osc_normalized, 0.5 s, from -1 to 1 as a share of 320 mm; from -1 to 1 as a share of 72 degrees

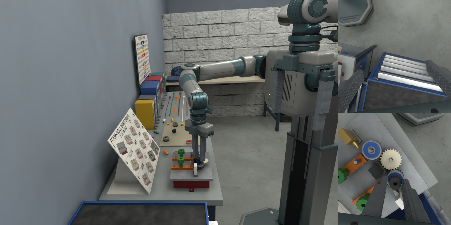R 598 75 132, 0 0 -100, -39 92 0, 30. L 510 492 449, 0 0 -100, 0 100 0, 128. Base. Camera 994 969 684, -27 -91 -33, -95 30 -5

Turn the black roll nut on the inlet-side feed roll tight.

[0.000, -0.001, -0.017, 0.000, 0.001, 0.024, 0.54, 0.000, 0.000, 0.000, 0.000, 0.000, 0.000, -1.00, 0.000, 0.000, 0.000]
